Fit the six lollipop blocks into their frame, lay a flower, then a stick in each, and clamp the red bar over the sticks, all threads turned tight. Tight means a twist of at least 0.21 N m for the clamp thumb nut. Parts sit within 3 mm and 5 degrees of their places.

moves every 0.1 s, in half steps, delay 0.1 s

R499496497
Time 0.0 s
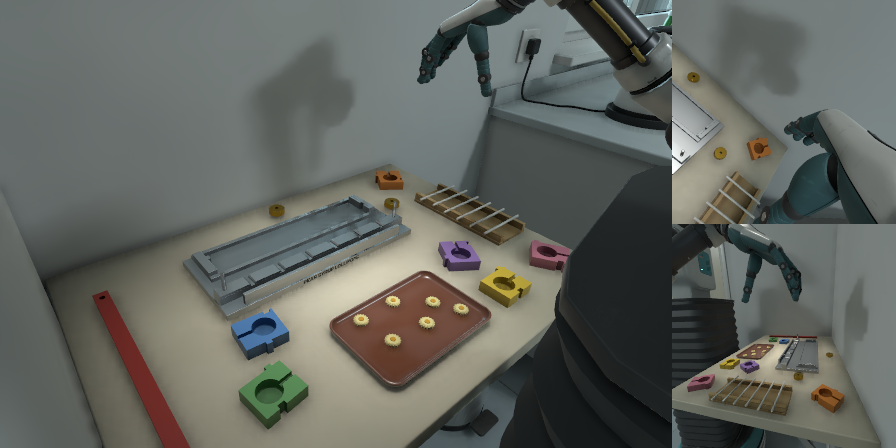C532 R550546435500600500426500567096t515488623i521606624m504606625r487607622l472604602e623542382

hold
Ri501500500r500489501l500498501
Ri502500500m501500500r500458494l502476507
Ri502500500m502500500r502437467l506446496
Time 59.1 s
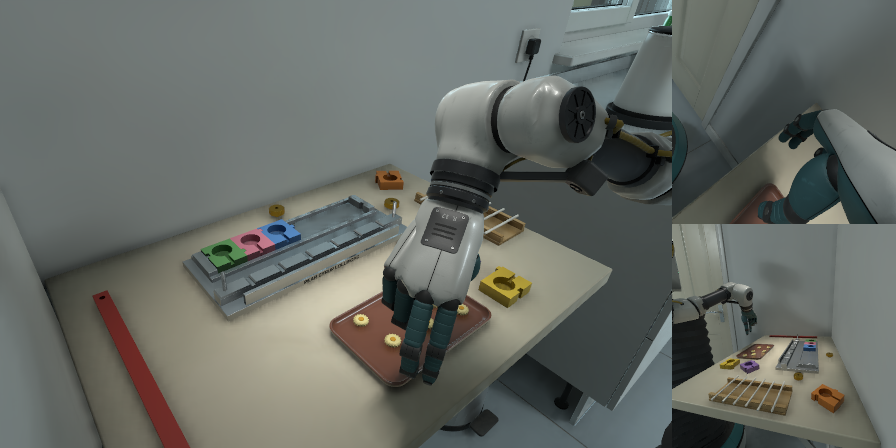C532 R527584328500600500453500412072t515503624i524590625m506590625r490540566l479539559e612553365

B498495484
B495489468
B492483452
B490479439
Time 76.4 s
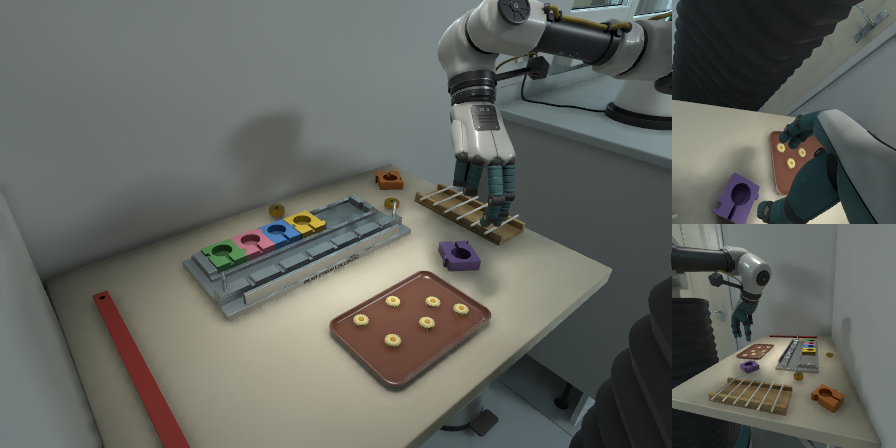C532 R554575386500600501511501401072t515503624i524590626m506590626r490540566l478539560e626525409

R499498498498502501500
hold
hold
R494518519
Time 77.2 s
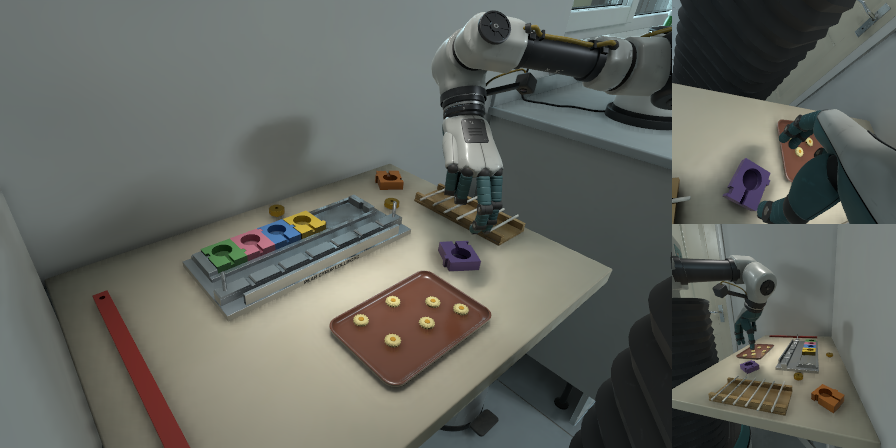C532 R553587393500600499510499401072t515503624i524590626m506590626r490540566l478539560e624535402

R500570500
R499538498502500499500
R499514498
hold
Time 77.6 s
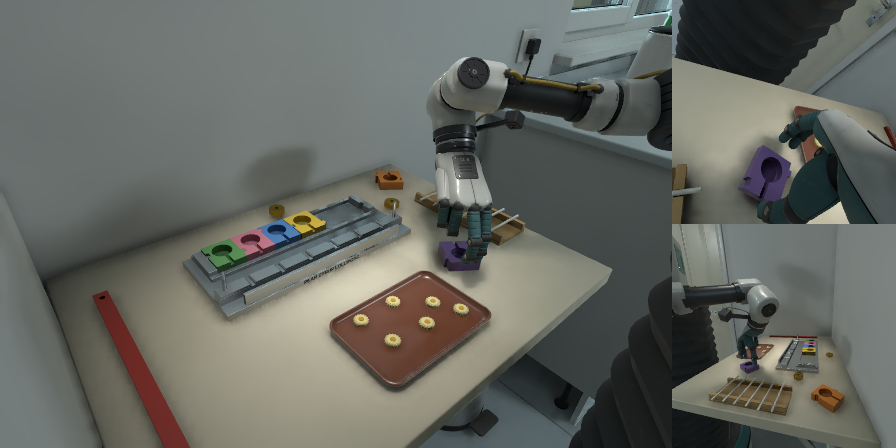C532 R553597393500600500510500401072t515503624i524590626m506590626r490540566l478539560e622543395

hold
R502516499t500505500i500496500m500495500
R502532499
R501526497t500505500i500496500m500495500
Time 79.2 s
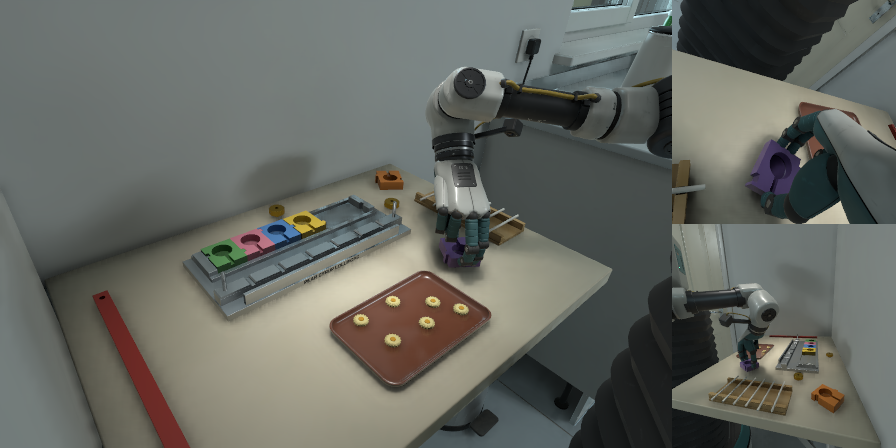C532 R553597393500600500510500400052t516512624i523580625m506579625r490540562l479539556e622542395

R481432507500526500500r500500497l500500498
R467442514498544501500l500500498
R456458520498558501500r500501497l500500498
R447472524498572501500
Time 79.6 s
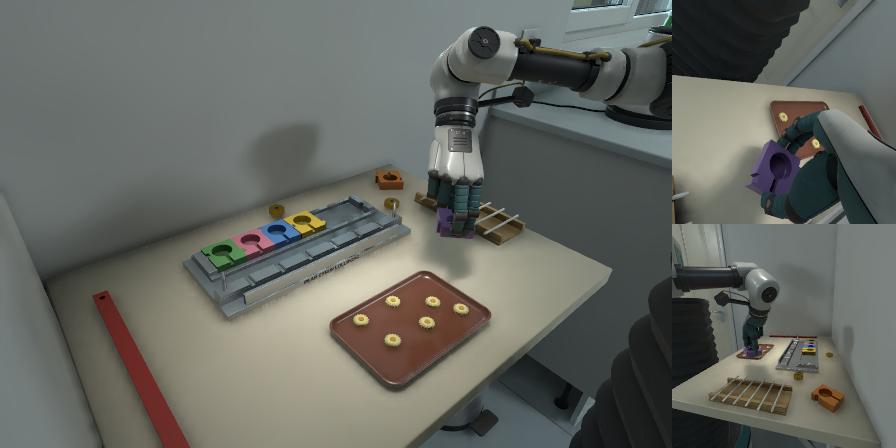C532 R547586396500600500482500402052t515512624i523579625m507579625r490540558l479539553e625531405

R443482524496578502500l500501499
R438490527496584502500
R434496529499590503500r499501499l500501499
R434498529499590503500
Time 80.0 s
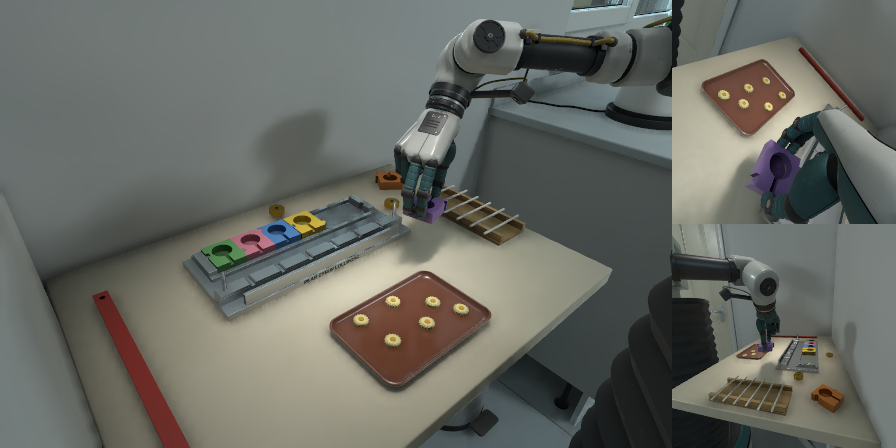C532 R534584402499600498430498428052t515512624i523579625m507579625r490541557l479540552e627528407

R434498529500590504500
R432498530500592504500t502522497r500501499l500501499
R431498528502592504500
R433498527502590504500
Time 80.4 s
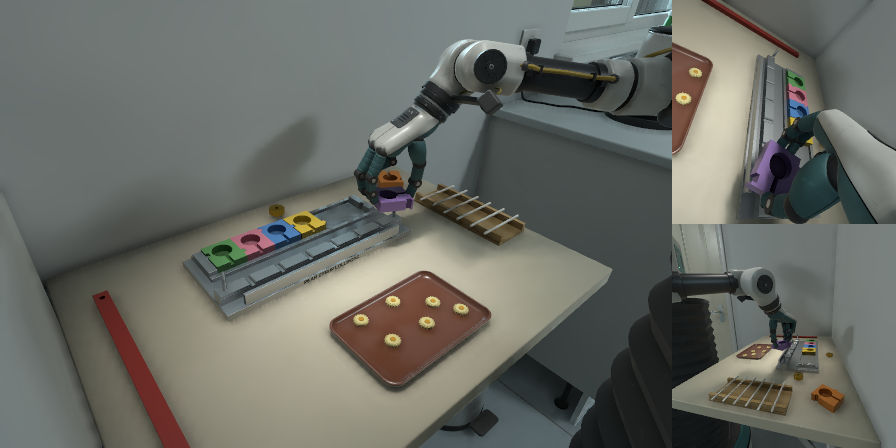C532 R521584409496600499401496484052t516512624i523579625m507579625r490542556l478541551e624541397

R431500528502592504500
R434500529503592501500
R434500529503590501500
R438508524503584501500
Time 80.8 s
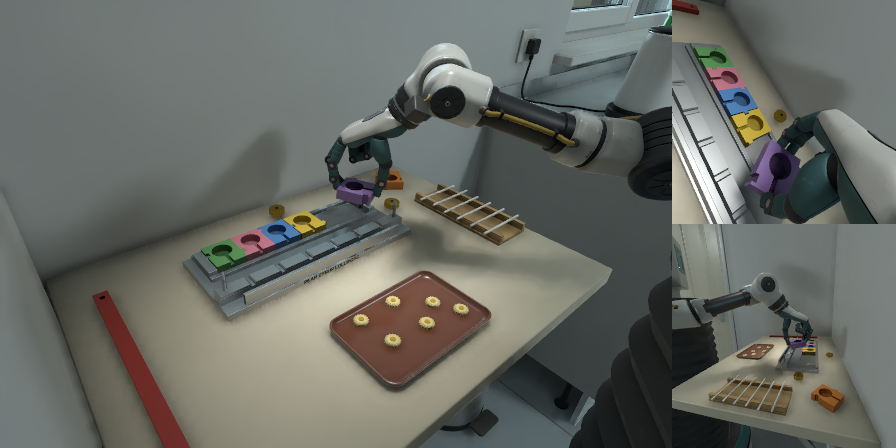C532 R507584415494600502412494546052t516512624i523579625m507579625r490542556l478542551e605556376

R446520521503576501500
R462536513504552500500
R478546505504530498500
R495534498
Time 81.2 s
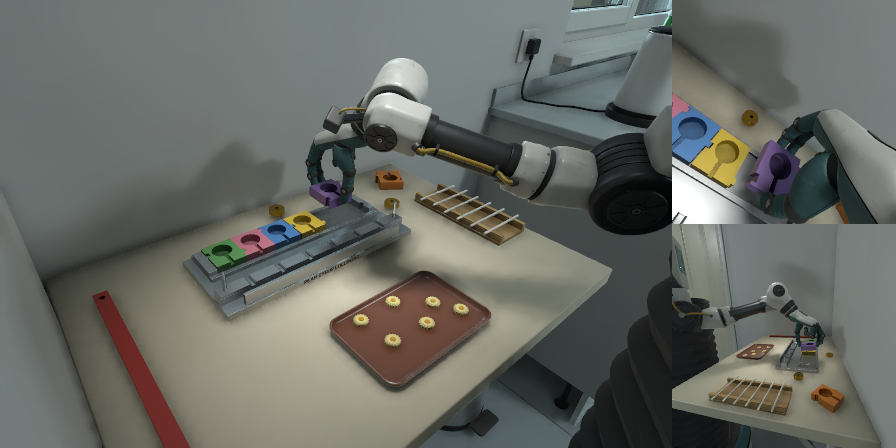C532 R499591419495600505436493576052t516512624i523579625m507579625r490542556l478542551e589558365

Rt500523497m499488498r500501500
R503498496
hold
hold
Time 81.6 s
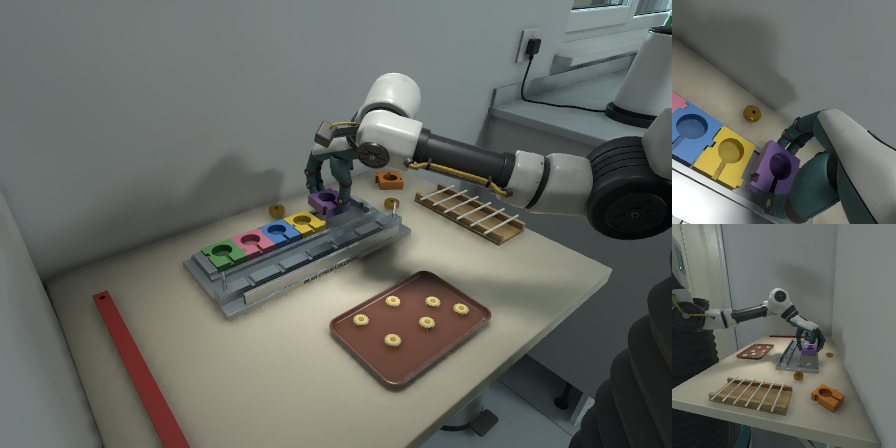C532 R499593419496600505437493577052t516512625i523579625m506579626r490543556l478542551e588558364

hold
hold
R504494498
hold
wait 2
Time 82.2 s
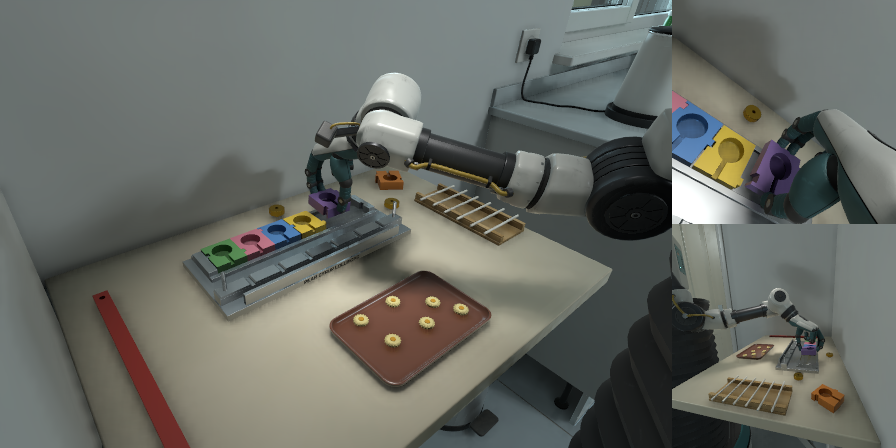C532 R499592419496600505437493577052t516512625i523579625m506579626r490543556l478542551e589558364

R501508497503500501500
R502520495503498501500
R504524494503498501500
R503518496
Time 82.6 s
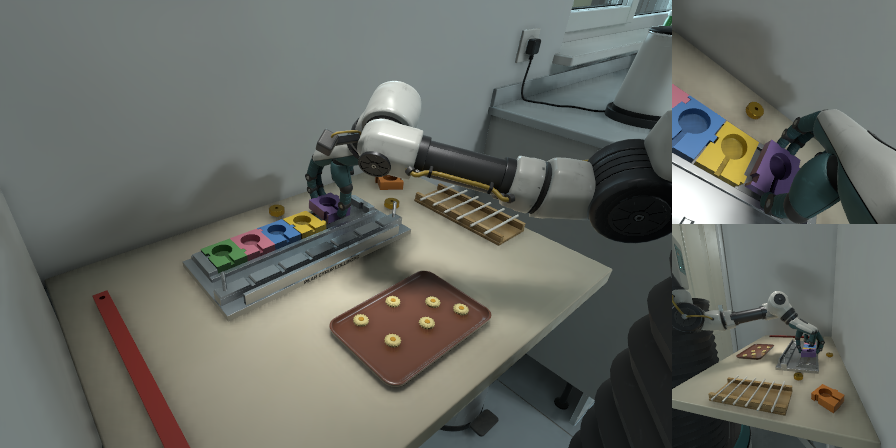C532 R499596419495600507436492577052t516512625i523579625m506579626r490543556l478542551e589559363

R503510496
R504502494500500500500
R502500495496500497500
R499500498492500493500
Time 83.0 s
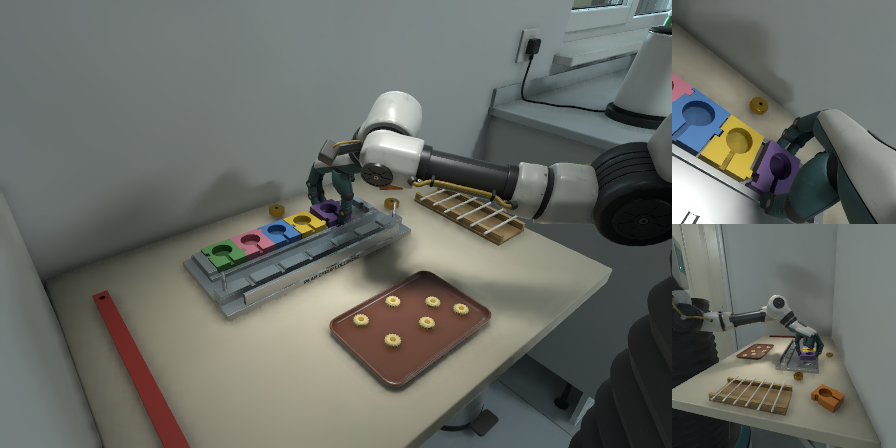C532 R500598418496600506436493577052t515512625i523579625m506579626r490543556l478542551e590559362

R497502499491500491500
R495500498493500495500
R496498497496500497500
R496498497
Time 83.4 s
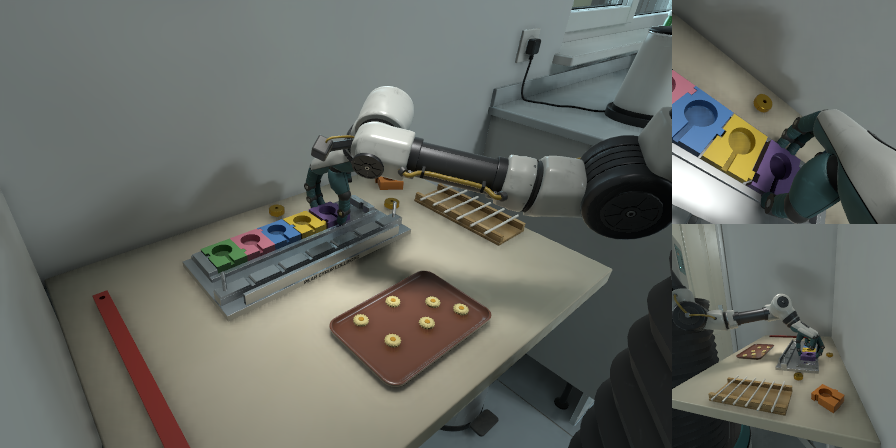C532 R499599418500600501436499577052t515512625i523579625m506579626r490543556l478542551e586557364

R497498495
R496498493
R496498493
R497498495
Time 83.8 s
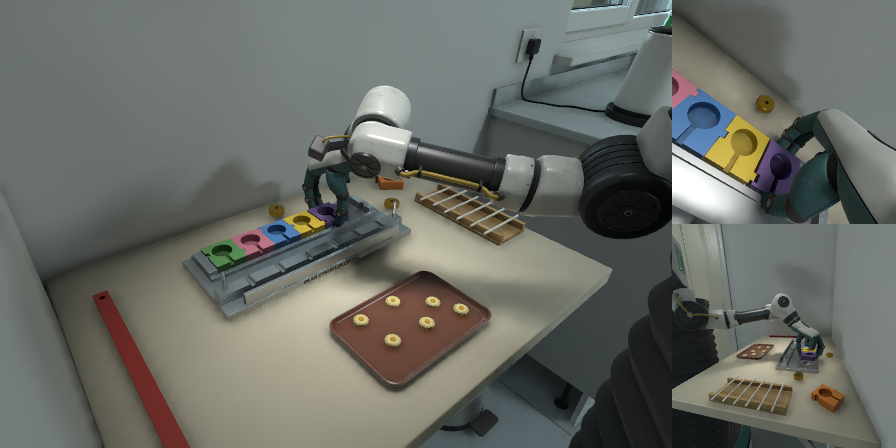C532 R498599418500600501436500577052t515512625i523579625m506579626r490543556l478542551e585557363

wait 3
R501496497t500512499i500494500m500494499
Rt500499500i500499500m500499500
R501492497t500498500i500502500m500502500
R501488497t500496500i500504500m500504500
R501474497t500491500i500511500m500512500r500499502l500499501
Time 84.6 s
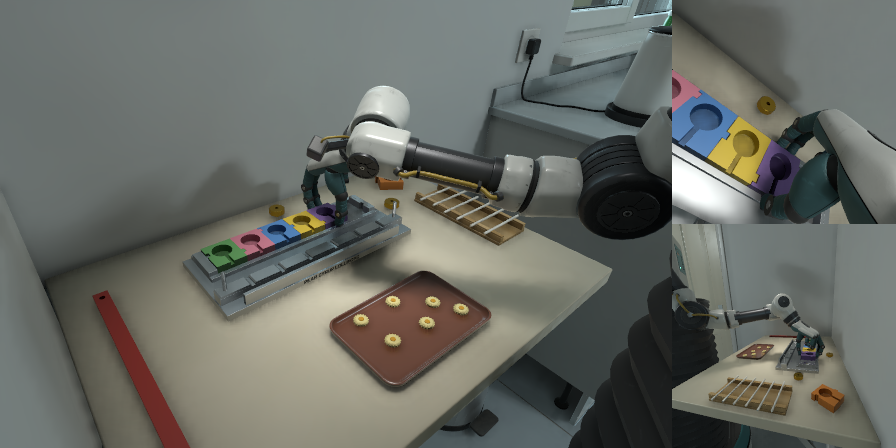C532 R498599417500600501436500577056t515510625i523581626m506581626r490543556l478542551e585557363

R504462503500498500500i500509500r500497503l501497503
R517458520500486500500t500496499m500506499r500499505l501498505
R535464543500472500500r500499503
R555478564500458500500t500501500r500500502l500500502
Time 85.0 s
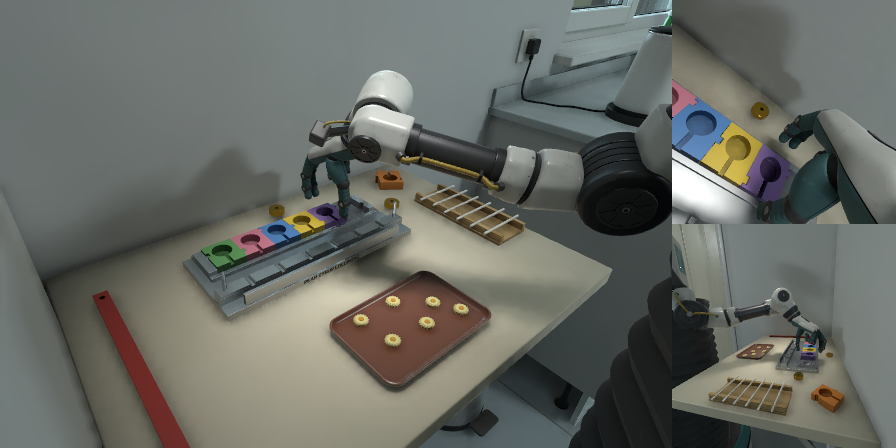C532 R500592420500600501431500573073t515502624i523590626m506591626r490541560l479539555e590556369

R567488578500450500500r500500502l500500502
R569496584498446501500r500500502
R569496584498444501500r500500502
R568496582498444501500r500500502l501500502
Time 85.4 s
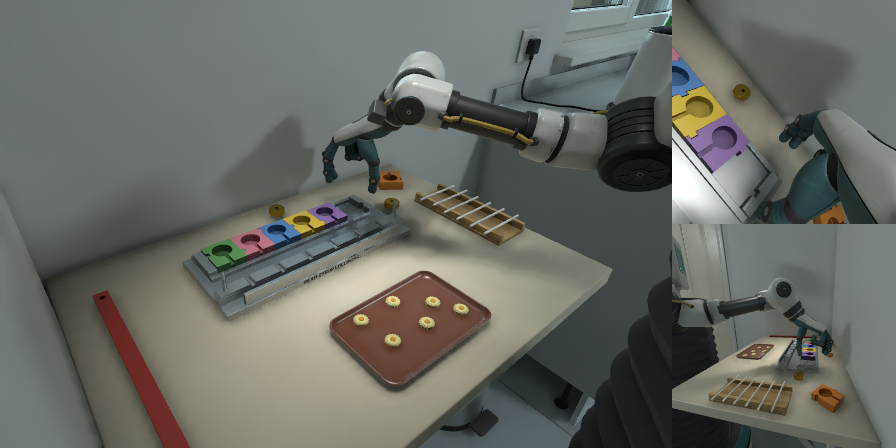C532 R513591436500600501410500544073t515503625i523590626m506591625r490541563l478539557e607546391

R568496582500444500500r500500502
R566500581500446500500r500500502
R563506576498450501500l500500501
R545522553498464501500r500499501
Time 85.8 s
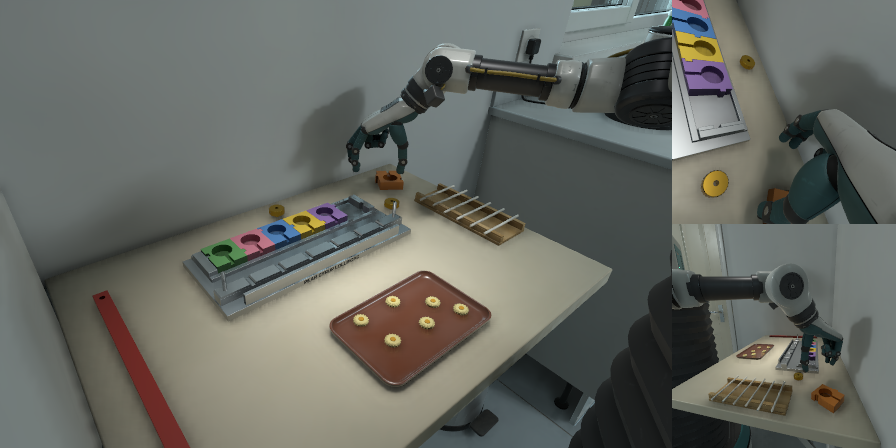C532 R527591454501600501400501507073t515503625i523590626m506591625r490541565l479539559e612532405

R526536529501478502500r500499501
R510530506500488500500
R502510499500496500500
hold
